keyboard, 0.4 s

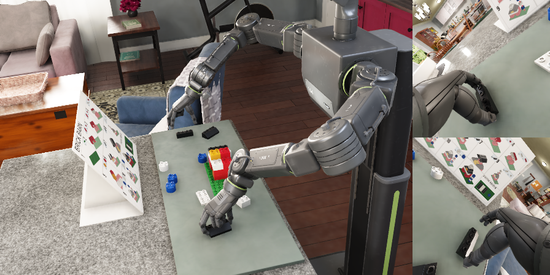R -160 787 1488, 0 100 0, -98 0 -20, 77, tips 13 -5 105, 20 84 106, 5 84 105, -8 34 55, -18 33 50. L -43 825 942, 0 100 0, 91 0 41, 58, tips 13 -5 104, 20 -75 105, 5 -75 105, -8 -34 54, -18 -33 48. Base. Camera 853, -5 50 87, 100 9 0

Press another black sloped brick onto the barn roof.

R> x1 L> d2 r22 w24 e2 x15 thumb -1 13 5 index 0 -6 1 middle 0 -6 2 ring 0 0 -1 little 0 -1 -3
